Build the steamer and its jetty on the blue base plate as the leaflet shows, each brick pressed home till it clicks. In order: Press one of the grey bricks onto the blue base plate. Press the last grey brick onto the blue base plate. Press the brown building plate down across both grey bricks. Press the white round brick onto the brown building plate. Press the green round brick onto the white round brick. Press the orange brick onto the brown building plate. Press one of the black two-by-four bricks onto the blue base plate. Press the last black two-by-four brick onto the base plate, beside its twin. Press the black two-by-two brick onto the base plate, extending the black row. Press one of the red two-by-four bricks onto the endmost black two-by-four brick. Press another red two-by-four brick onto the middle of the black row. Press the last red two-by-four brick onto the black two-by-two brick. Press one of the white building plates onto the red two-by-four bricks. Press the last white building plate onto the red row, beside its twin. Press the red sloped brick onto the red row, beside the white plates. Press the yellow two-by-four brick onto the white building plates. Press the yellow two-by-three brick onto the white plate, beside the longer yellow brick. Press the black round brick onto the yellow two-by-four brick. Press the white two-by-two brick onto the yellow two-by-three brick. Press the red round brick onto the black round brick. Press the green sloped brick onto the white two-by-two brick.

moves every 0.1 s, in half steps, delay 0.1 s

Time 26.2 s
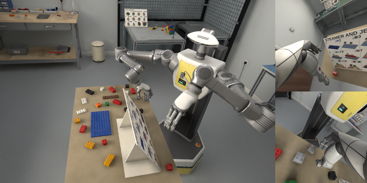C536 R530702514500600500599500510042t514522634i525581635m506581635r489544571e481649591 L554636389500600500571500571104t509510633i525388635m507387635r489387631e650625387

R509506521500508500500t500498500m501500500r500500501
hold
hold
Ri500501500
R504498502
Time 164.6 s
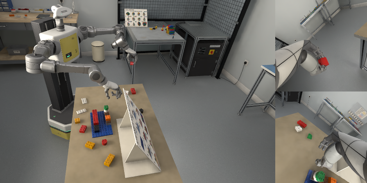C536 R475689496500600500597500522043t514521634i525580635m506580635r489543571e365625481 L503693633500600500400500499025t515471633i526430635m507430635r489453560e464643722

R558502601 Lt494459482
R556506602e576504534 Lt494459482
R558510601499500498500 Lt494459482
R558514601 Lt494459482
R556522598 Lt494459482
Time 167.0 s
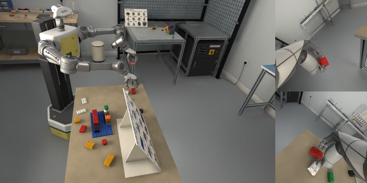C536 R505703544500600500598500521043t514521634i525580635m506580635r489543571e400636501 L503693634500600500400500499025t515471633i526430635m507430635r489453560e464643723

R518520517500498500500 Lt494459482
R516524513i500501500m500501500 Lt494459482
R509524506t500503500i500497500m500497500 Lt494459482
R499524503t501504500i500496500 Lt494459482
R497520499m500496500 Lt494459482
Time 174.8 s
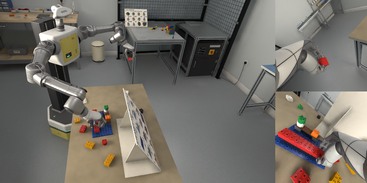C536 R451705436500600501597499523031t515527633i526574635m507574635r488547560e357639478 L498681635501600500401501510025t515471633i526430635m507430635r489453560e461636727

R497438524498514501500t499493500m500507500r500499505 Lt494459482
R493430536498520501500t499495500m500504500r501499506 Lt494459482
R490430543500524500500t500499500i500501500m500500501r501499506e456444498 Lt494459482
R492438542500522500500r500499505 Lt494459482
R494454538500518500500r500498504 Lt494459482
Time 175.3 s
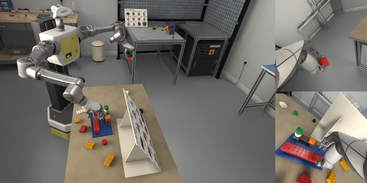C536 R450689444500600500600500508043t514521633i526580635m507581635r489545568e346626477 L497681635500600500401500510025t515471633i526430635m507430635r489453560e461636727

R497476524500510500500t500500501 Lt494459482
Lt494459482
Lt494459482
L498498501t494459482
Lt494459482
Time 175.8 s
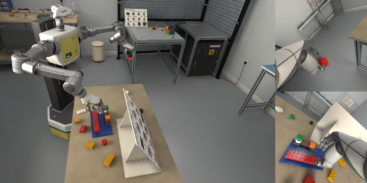C536 R450685447500600500600500502043t514521634i526580635m507580636r489543571e343624477 L498682635500600500401500510025t515471633i526430635m507430635r489453560e461636727

Lt494459482
L498498501t494459482
Lt494459482
Lt494459482
Lt494459482
Lt494459482
Lt494459482
Lt494459482 B499497500
Lt494459482 B496489500
Lt494459482 B493478500
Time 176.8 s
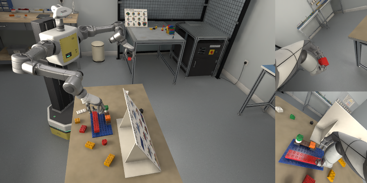C536 R449685447499600500600501502043t514521634i526580635m507580636r489543571e342624475 L497682634500600500401500510025t515471633i526430635m507430635r489453560e460636726

Lt494459482 B489467501
Lt494459482 B486457501
R495500496 Lt494459482 B483448501
Lt494459482 B481442501
Lt494459482 B479437501
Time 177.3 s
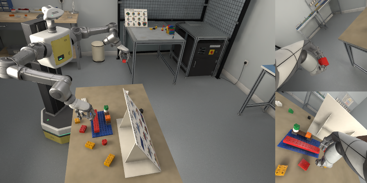C536 R434685428500600500600500502043t514521634i526580635m507580636r489543571e327624457 L481682616500600500400500510025t515471633i526430635m507430635r489453560e444636708

Lt494459482 B478434501
Lt494459482 B478433501
Lt494459482 B479434501
Lt494459482 B480438501
Lt494459482 B481443501
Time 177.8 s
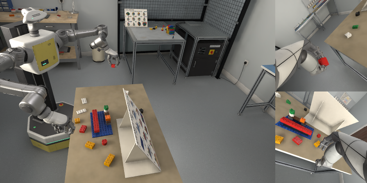C536 R412685401500600500600500502043t514521634i526580635m507580636r489543571e306624430 L458681589500600500400500510025t515471633i526430635m507430635r489453560e421636681

Lt494459482 B483450500
Lt494459482 B486459500
Lt494459482 B490469500
Lt494459482m499519491 B494480500
Lt494459482 B498490500
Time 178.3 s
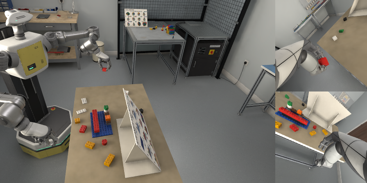C536 R399685386500600500600500503043t514521634i526580635m507580636r489543571e293624415 L445681574501600500400501509025t515471633i526430635m507430635r489453560e408636666

L501500504t494459482 B503493500
Lt494459482 B511486500
Lt494459482 B519475500
Lt494459482 B526465500
Lt494459482 B531456500
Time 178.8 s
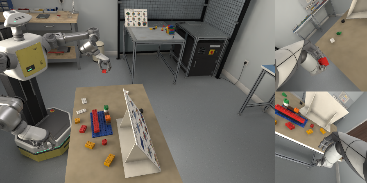C536 R402685375500600500600500502043t514521634i526580635m507580636r489543571e295624403 L448681563500600500400500510025t515471633i526430635m507430635r489453560e411637654

Lt494459482 B536450500
Lt494459482 B539446500
Lt494459482 B539446500
Lt494459482 B538447500
Lt494459482 B536450500
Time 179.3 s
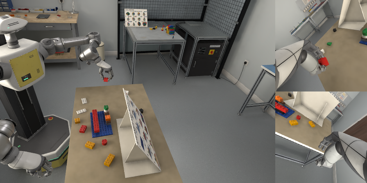C536 R410685342500600500600500502043t514521634i526580635m507580636r489543571e303624371 L456681530500600500400500509025t515471633i526430635m507430635r489453560e419636622

Lt494459482 B532456499
Lt494459482 B526464499
Lt494459482 B520473500
Lt494459482 B512484500
Lt494459482
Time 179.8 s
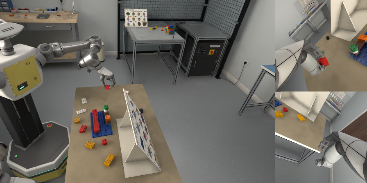C536 R415686322500600500600500502043t514521634i526580635m507580636r489543571e308624351 L461681510500600500400500510025t515471633i526430635m507430635r489453560e424636603

Lt494459482
Lt494459482
Lt494459482i497521492
Lt494459482
Lt494459482
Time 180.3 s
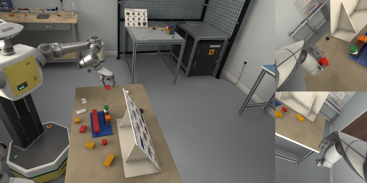C536 R414685322500600500600500502043t514521634i526580635m507580636r489543571e308624351 L461681510500600500400500510025t515471633i526430635m507430635r489453560e424636602

Lt494459482
Lt494459482
Lt494459482
Lt494459482
Lt494459482
Rt500498500i500503501m499498498 Lt494459482
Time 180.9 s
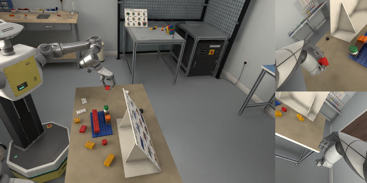C536 R414685322500600500600500502043t514521634i526580635m507580636r489543571e308624351 L461681510500600500400500510025t515471633i526430635m507430635r489453560e424636602

Rt498490501i497513502m498483489 Lt494459482
Rt496479501i495523501m499470469 Lt494459482
Rt496474499i493524499m500472458 Lt494459482
Rt497479497i493518497m501487463 Lt494459482
Rm501499479 Lt494459482
Rm501499489 Lt494459482
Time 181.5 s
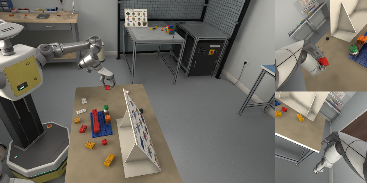C536 R414685322500600500600500502071t509492634i517610635m506548588r489543571e308624351 L461681510500600500400500510025t515471633i526430635m507430635r489453560e424636602

Rt500499500m500499495 Lt494459482
R498496504t501504501i500499500m500499497 Lt494459482
R499494520500492500500t501508501i500496501 Lt494459482
R500492543500482500500t502510501i500493501 Lt494459482
R502494571500472500500t502510500i500491501 Lt494459482
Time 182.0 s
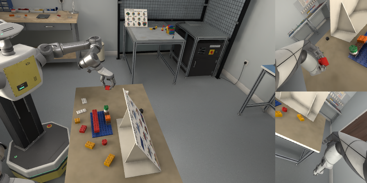C536 R414685324500600500600500506066t510496634i516609635m507547580r489543571e307624351 L461681510500600500400500510025t515471633i526430635m507430635r489453560e424636602

R502498590500466500500t502510500i500490500 Lt494459482
R504502599500462500500t502510496i500490498 Lt494459482
R503504602500460500500t502510493i500490495e513500501 Lt494459482
R504506606503460501500t503510490i500490492 Lt494459482
R504506606503460501500t502510492i500490491 Lt494459482
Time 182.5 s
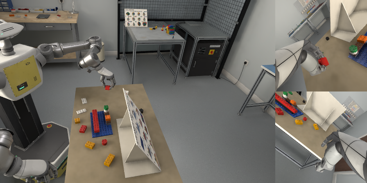C536 R415685347500600499593500536040t513513629i516591632m507547580r489543571e307623351 L461681510500600500400500510025t515471633i526430635m507430635r489453560e424636602

R504508606503460501500t501504496i500495495 Lt494459482
R502508604500460500500t500501498i500496496 Lt494459482
R502508604500460500500i500496498e537504504 Lt494459482
R502510604501460502500t500500499 Lt494459482
R502510604503460501500t500502500 Lt494459482
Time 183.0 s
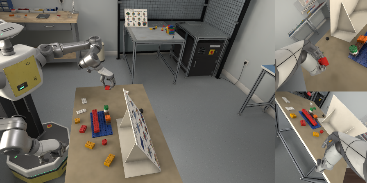C536 R416688373500600499575501566030t514518622i517581624m507547580r489543571e314625352 L461681510500600500400500510025t515471633i526430635m507430635r489453560e424636602

R504510606503460501500t500500502i500498500 Lt494459482
R502510604500460500500t500504501i501495499m500500498r500500499 Lt494459482
R503510602500462500500t500501499i500501500m500499500r500500501e557514513 Lt494459482
R503512602502462499500r500500501e560516515 Lt494459482
R502512604503460501500t500500499m500500501e565518519 Lt494459482
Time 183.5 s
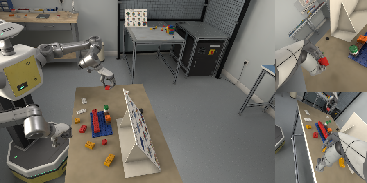C536 R418691400500600499548501588025t515521623i517578623m507547580r489543571e326629354 L461681510500600500400500510025t515471633i526430635m507430635r489453560e424636602

R501512603501460502500i500501500e572516524 Lt494459482
R503512602500462500500 Lt494459482
R503512602500462500500 Lt494459482
R501512603502460499500 Lt494459482
R501514603500460500500e579520543 Lt494459482
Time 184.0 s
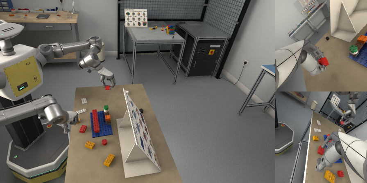C536 R419695426500600499514501599027t515521622i517580623m507547580r489543572e344633361 L461681510500600500400500510025t515471633i526430635m507430635r489453560e424636602

R503514602500462500500e581520549 Lt494459482
R503512602500462500500e580518555 Lt494459482
R502514600503460501500e579522560 Lt494459482
R502516600503460501500 Lt494459482
R502518600500462500500 Lt494459482
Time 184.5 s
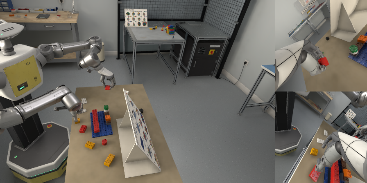C536 R420699452500600500478500598027t515521622i517580623m507547580r489543572e364638375 L461682510500600500400500510025t515471633i526430635m507430635r489453560e424637602

R500518594500464500500 Lt494459482
R501516584500466500500 Lt494459482
R501516567502472499500e546518558 Lt494459482
R500516550501478497500 Lt494459482
R497512528501488497500 Lt494459482
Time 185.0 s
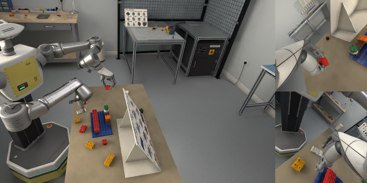C536 R421704474499600500451500587027t515521622i517580623m507547580r489543572e378643392 L461682510500600500400500510025t515471633i526430635m507430635r489453560e424637602

Lt494459482
R497500499500500500500 Lt494459482
Lt494459482
Lt494459482
Lt494459482
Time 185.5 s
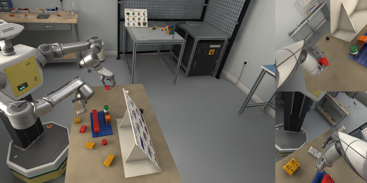C536 R421705476500600500448500585027t515521622i517580623m507547580r489543572e379643393 L461681510500600500400500510025t515471633i526430635m507430635r489453560e424637602

Lt494459482
Lt494459482
R497498495 Lt494459482
Lt494459482
Lt494459482
Lt494459482
Lt494459482
R496502501 Lt494459482
R486512504 Lt494459482
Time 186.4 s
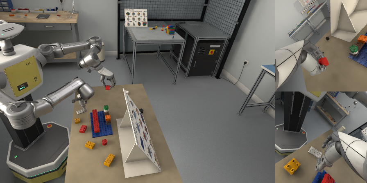C536 R420705476500600500448500585027t515521622i517580623m507547580r489543572e378644393 L461681510500600500400500510025t515471633i526430635m507430635r489453560e424637602

R478524510 Lt494459482
R479532509e499516503 Lt494459482
R486534507e499520503 Lt494459482
R492534503e499522503 Lt494459482
R494534502e499526503 Lt494459482
